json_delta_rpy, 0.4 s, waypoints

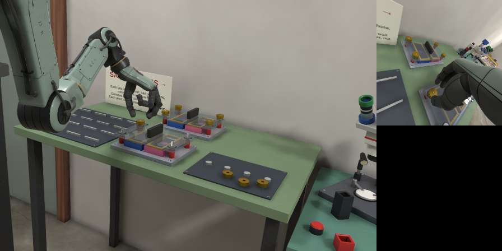R 562 -58 89, 1 -2 -100, 46 -89 2, 34, tips 20 29 149, 31 82 150, 8 83 150, -13 49 79. Camera -491 -542 431, 91 27 -31, 31 -95 8

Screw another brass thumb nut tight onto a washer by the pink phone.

{"arm": {"position": {"x": -63.2, "y": -135.2, "z": 16.6}, "rotation": {"roll": 0.1, "pitch": 0.1, "yaw": 18.7}, "grip": 0.35, "thumb": {"thumb_x": 0.0, "thumb_y": -3.0, "thumb_z": 0.0}, "index": {"index_x": 0.0, "index_y": 3.0, "index_z": 0.0}, "middle": {"middle_x": 0.0, "middle_y": 3.0, "middle_z": 0.0}, "ring": {"ring_x": 0.0, "ring_y": 0.0, "ring_z": 1.0}}}
